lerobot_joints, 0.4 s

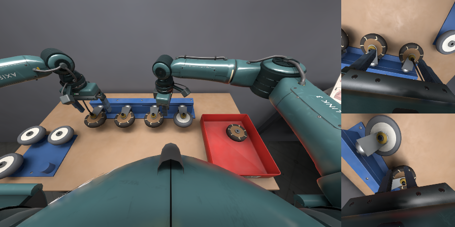R joints 87 10 -93 84 88 -86 -5, 457 21 153, -1 0 -100, -98 18 1, 30. L joints 102 66 -106 106 -87 83 40, 438 327 181, 1 -1 -100, -1 100 -1, 110. Torso joints 443. Base. Head 0 50. Camera 107 0 547, 64 0 -77, 0 -100 0
{"right_j1.pos": 87.4, "right_j2.pos": 9.5, "right_j3.pos": -93.5, "right_j4.pos": 83.9, "right_j5.pos": 88.2, "right_j6.pos": -86.2, "right_j7.pos": -5.4, "right_grip.pos": 27, "left_j1.pos": 101.8, "left_j2.pos": 65.5, "left_j3.pos": -106.2, "left_j4.pos": 105.9, "left_j5.pos": -86.7, "left_j6.pos": 82.8, "left_j7.pos": 39.9, "left_grip.pos": 100, "t1.pos": 443.0, "forward.pos": 0.0, "left.pos": 0.0, "turn_left.pos": 0.0, "pan.pos": 0.1, "tilt.pos": 49.9}

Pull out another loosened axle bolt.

{"right_j1.pos": 86.9, "right_j2.pos": -2.4, "right_j3.pos": -93.2, "right_j4.pos": 70.7, "right_j5.pos": 88.2, "right_j6.pos": -86.1, "right_j7.pos": -6.7, "right_grip.pos": 27, "left_j1.pos": 101.5, "left_j2.pos": 65.4, "left_j3.pos": -106.4, "left_j4.pos": 106.0, "left_j5.pos": -87.0, "left_j6.pos": 82.4, "left_j7.pos": 40.1, "left_grip.pos": 100, "t1.pos": 446.6, "forward.pos": -0.1, "left.pos": 0.0, "turn_left.pos": 0.0, "pan.pos": 0.2, "tilt.pos": 49.9}
